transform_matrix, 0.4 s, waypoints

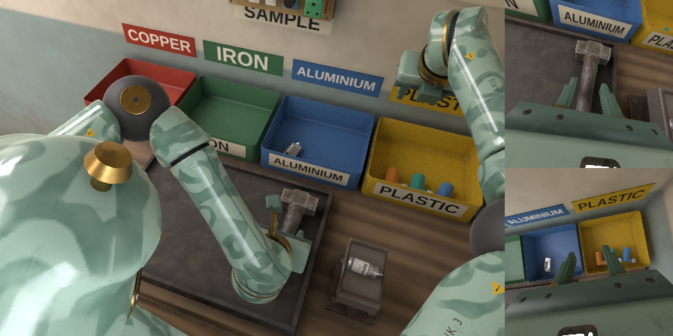R 735 -218 255, 51 7 -86, 15 -99 1, 49. L 458 -80 62, 74 7 -67, 9 -100 0, 42. Base. Camera 86 -189 711, 58 29 -76, 45 -89 0
right matrix: 0.847 0.155 0.508 0.735 0.137 -0.988 0.073 -0.218 0.513 0.008 -0.858 0.255; gripper: 0.049
left matrix: 0.664 0.093 0.742 0.458 0.060 -0.996 0.072 -0.080 0.745 -0.003 -0.667 0.062; gripper: 0.042
base: 0.000 0.000 0.000

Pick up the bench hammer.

left matrix: 0.658 0.102 0.746 0.478 0.064 -0.995 0.080 -0.078 0.751 -0.004 -0.661 0.029; gripper: 0.039
